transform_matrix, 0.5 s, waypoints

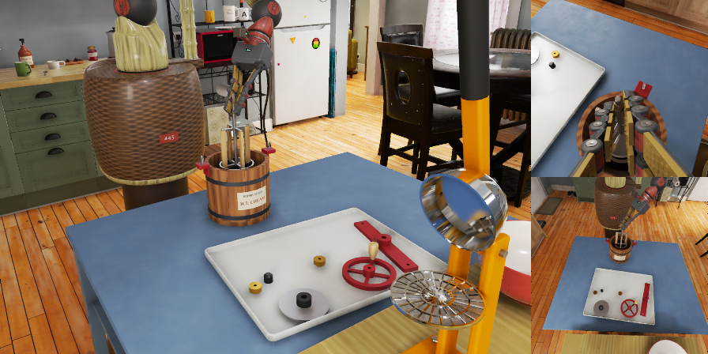R 485 85 1144, 31 -56 -77, -87 -49 0, 8. Base. Camera 1517 -452 1435, -79 48 -38, 53 85 -3
matrix: 0.375 -0.873 0.313 0.485 -0.667 -0.488 -0.563 0.085 0.644 0.002 -0.765 1.144; gripper: 0.008
base: 0.000 0.000 0.000

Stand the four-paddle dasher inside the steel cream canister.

matrix: 0.375 -0.873 0.312 0.486 -0.667 -0.488 -0.563 0.085 0.644 0.003 -0.765 1.078; gripper: 0.000
